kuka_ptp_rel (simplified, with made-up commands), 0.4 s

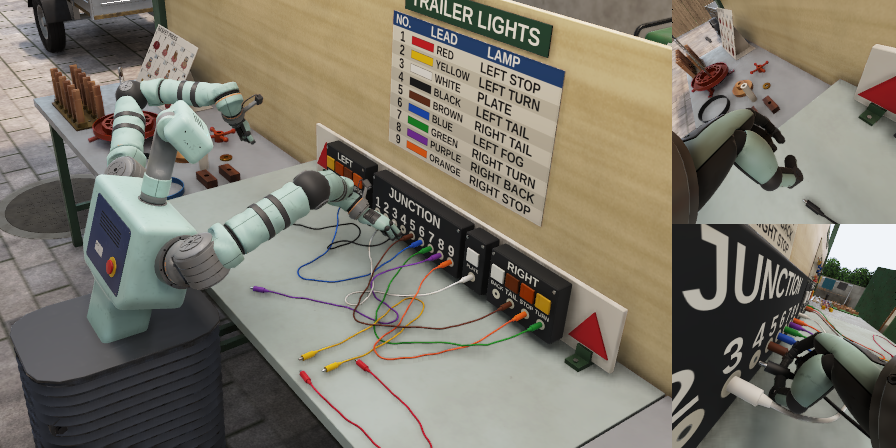R joints 129 29 -124 69 -132 102 -49, 722 -162 845, 53 -15 -84, 0 -98 18, 2, tips 14 28 90, 17 48 92, 6 38 53. L joints 145 92 -105 117 -128 114 -78, 540 313 992, 33 -30 -90, -16 -95 26, 12, tips 15 -22 90, 14 -57 91, 5 -37 62. Torso joints 99. Base. Camera -385 -1573 1918, 47 73 -50, 84 -54 0

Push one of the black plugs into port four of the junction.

R: PTP_REL {A1 -0.86, A2 -0.16, A3 0.51, A4 -2.50, A5 0.26, A6 -1.19, A7 -0.71}
R: GRIP(0.0)
R: SET_thumb({thumb_x -0.6, thumb_y 1.2, thumb_z -1.3})
R: SET_index({index_x -0.5, index_y -0.9, index_z -1.3})
L: PTP_REL {A1 -0.05, A2 -0.18, A3 0.00, A4 -0.11, A5 0.02, A6 -0.02, A7 0.05}
L: GRIP(11.7)
